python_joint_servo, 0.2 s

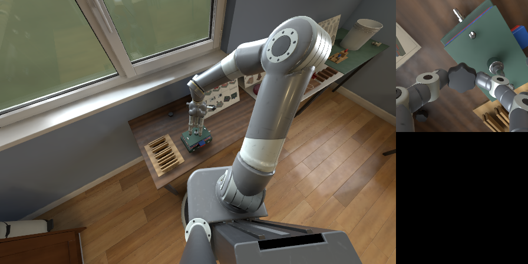R joints 28 33 48 120 -50 50 -134, 508 103 905, 1 0 -100, -97 26 0, 35, tips 0 -30 175, 30 94 176, 0 28 177, -30 98 175. Torso joints 751. Base. Camera 7 150 1605, 51 -5 -86, -9 -100 0
arm.servo_j([0.486, 0.577, 0.842, 2.089, -0.869, 0.868, -2.339])
arm.gripper.move(0.035)
arm.move_thumb(0.000, -0.030, 0.175)
arm.move_index(0.030, 0.094, 0.176)
arm.move_middle(0.000, 0.028, 0.177)
arm.move_ring(-0.030, 0.098, 0.175)
torso.move(0.751)
base.move(0.000, 0.000, 0.000)

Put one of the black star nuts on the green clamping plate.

arm.servo_j([0.622, 0.561, 0.919, 2.160, -0.908, 0.858, -2.648])
arm.gripper.move(0.020)
arm.move_thumb(0.000, -0.004, 0.165)
arm.move_middle(0.000, -0.012, 0.159)
arm.move_ring(-0.030, 0.097, 0.176)
